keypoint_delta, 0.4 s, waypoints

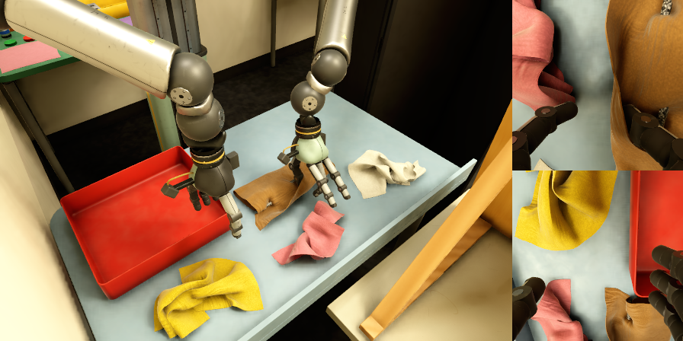R -83 573 450, 5 100 -7, -61 9 79, 95, tips 0 -57 145, 23 55 147, 0 55 147, -23 55 147. L 123 664 607, 7 96 -26, -60 25 76, 36, tips 0 28 145, 23 -102 129, 0 -26 146, -23 -103 129. Base. Camera 714, -1 70 71, 100 2 0

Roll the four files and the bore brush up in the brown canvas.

R501500500501501498496499505t500500500i500500500m500500500r500500500 L516488516496500504502498497t500500500i500500500m500500500r500501501 B500500500
